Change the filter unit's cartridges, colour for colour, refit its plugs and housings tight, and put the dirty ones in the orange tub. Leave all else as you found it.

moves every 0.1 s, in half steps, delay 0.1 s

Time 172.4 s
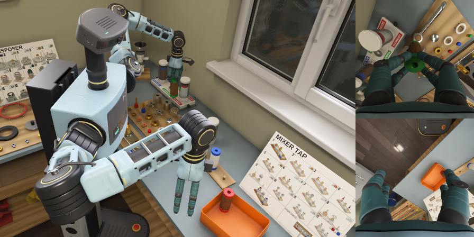C538 R522660378500600500517500599112t519434631i519566631m481566631r481434631e458620340 L515701585500600501471501404009t519511628i519487629m481480630r481520631e443620574

L533500348498504500500
L535500350
L537500350496504499500
L537502350496504499500e589552534
L535502350
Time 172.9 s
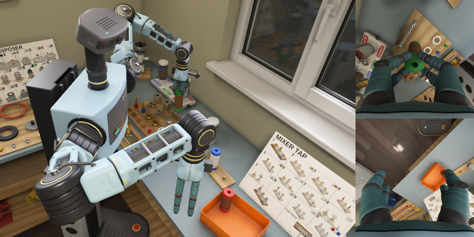C538 R522660378500600500517500599112t519434631i519566631m481566631r481434631e457620340 L521701559500600502469501405009t519511628i519487629m481480630r481520631e453621576

L535502350498504500500
L536500354498504500500
L535500358e656728498
L535500362496500499500e657746455
L537498358495502497500e656702417
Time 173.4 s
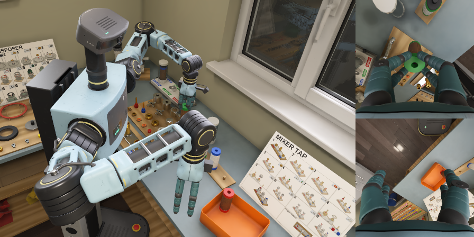C538 R522660378500600500517500599112t519434631i519566631m481566631r481434631e457620340 L529701527499600501465501406009t519511628i519487629m481480630r481520631e477645582

L538496352e654626393
L537496348500506498500e643562387
L537494348e631514387
L535496350502506498500e617486389
L534498352e603462391
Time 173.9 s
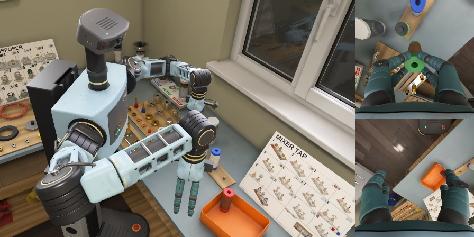C538 R522660378500600500517500599112t519434631i519566631m481566631r481434631e457620340 L537701499499600500464500407009t519511628i519487629m481480630r481520631e506672564

L534498354500504498500e591450389
L536498354498504498500e578446385
L536498356498504498500e566458373
L538498356498504498500e552472365
L536500354e539482360
